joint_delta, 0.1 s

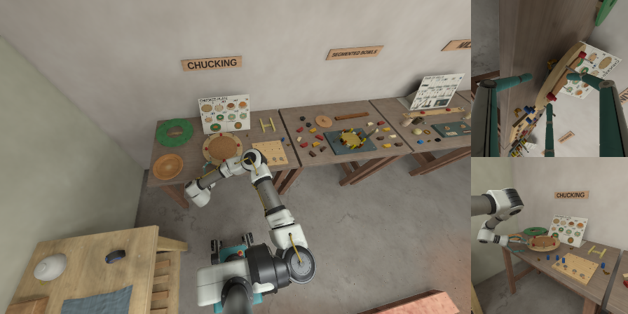R joints 98 -3 -119 97 -141 100 -51, 619 25 54, 84 -34 -43, 40 -15 90, 85, tips 0 -49 200, 42 24 200, -42 24 200. Torso joints 329. Base. Head -10 58. Camera 91 -15 1005, 52 -9 -85, -17 -98 0

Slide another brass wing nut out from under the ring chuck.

R489462491461476491493501t500500500i500500500m500500500 B500500500 E500500
